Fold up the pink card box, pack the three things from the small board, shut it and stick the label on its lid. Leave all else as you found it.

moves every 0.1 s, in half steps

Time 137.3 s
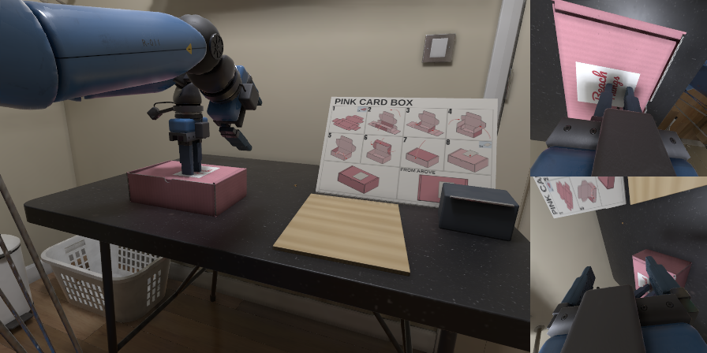C515 R493514406529553580482585450094e443488288 L456546428500600501465501406024e390486382

hold
L498488499500500500500
L495462502505500498540
L473444510511500496540
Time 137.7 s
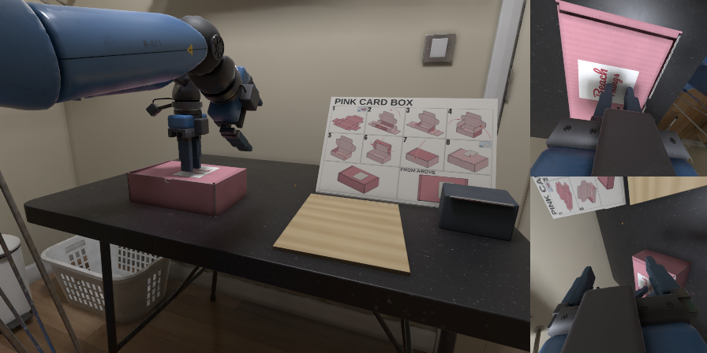C515 R494514407529553580482585450094e443488287 L456542428501600503465503406024e389487381

L445444514513500495540
L421456519516500494540
L410470525516500494540
L409476526513500495535
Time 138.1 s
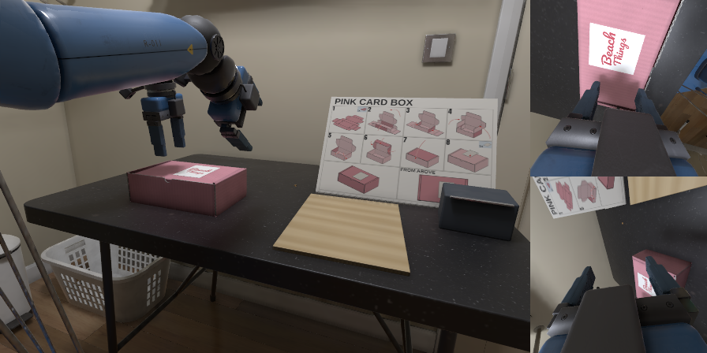C515 R493514407529553580482585450094e443488287 L443533432505599513466514407065e377492375

L408476528515500496500
L408476528515500496500
R500500500 L411476525515500496500
L426478521512500497500
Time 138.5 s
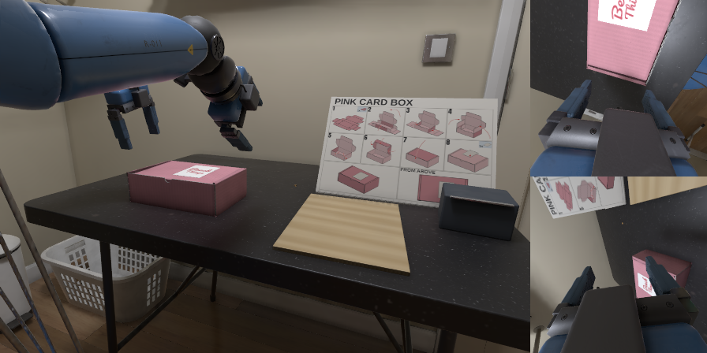C515 R493514407529553580482585450094e443488287 L420527438510596525466527410094e364495367

L442484515510498498500
L470492508
L492498503
hold
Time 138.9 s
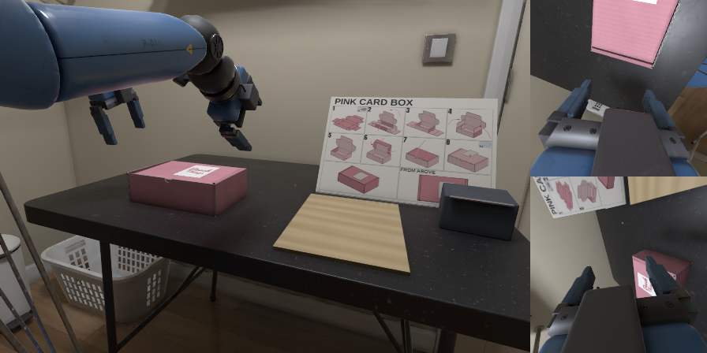C515 R493514407529553580482585450094e443488287 L412524440511595529467531411094e361495363

L500500500
hold
hold
hold
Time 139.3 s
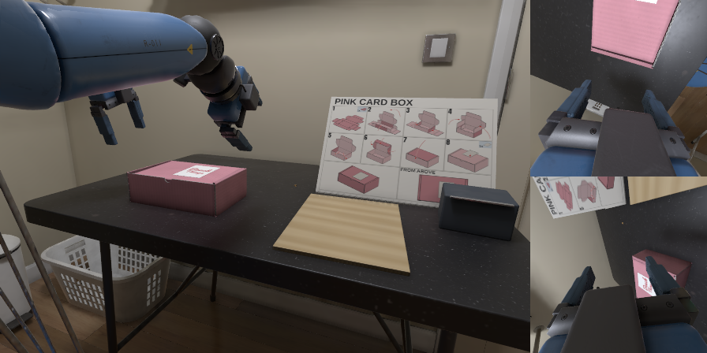C515 R493514407529553580482585450094e443488287 L412524440510595529467531411094e361495363

hold
hold
hold
hold
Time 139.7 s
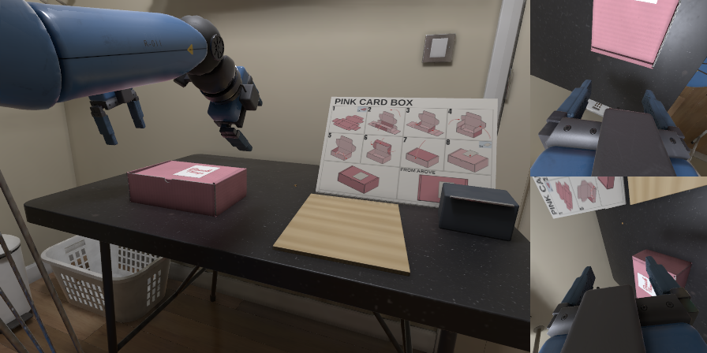C515 R493514407529553580482585450094e443488287 L412524440510595529467531411094e361495363

hold
hold
hold
hold
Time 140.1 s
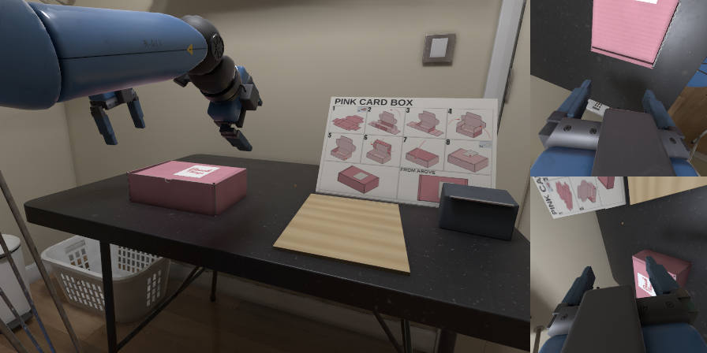C515 R493514407529553580482585450094e443488287 L412524440510595529467531411094e361495363

done
